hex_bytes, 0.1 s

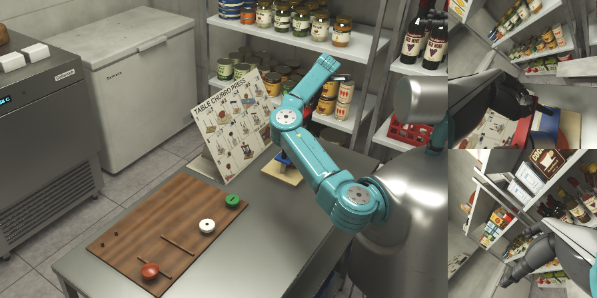R 650 444 1319, -81 -3 58, 58 2 81, 96, tips 15 -12 123, 21 106 124, 4 106 125. L 313 758 1318, 0 100 0, 21 0 -98, 21, tips 18 -28 124, 24 -64 125, 6 -64 125. Base. Camera 991, 0 59 81, 100 0 0

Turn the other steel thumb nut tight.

8008008008008008000008008008008008008008008008008008008007FC80C8A3F078057D97F37FF8198007FF81B7F3800800800
